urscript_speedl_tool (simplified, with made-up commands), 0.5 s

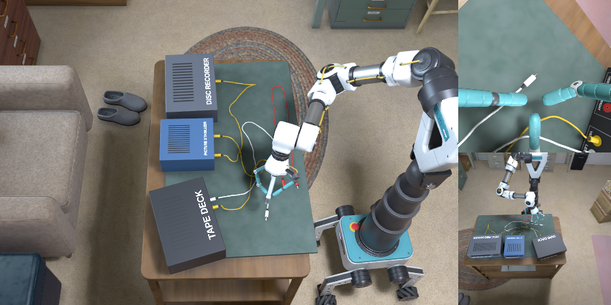R 178 1701 791, -13 91 -39, -96 -22 -19, 22, tips 0 -17 168, 15 9 167, -15 9 168. Base. Camera 1785, 2 86 50, 100 -2 0

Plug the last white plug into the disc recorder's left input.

speedl(in_tool([-0.007, -0.007, 0.020, 0.06, -0.01, -0.08]), a=5)
rq_move(223)
set_thumb([0.000, 0.000, 0.000])
set_index([0.000, 0.000, 0.000])
set_middle([0.000, 0.000, 0.000])
set_base([0.000, 0.000, 0.000])
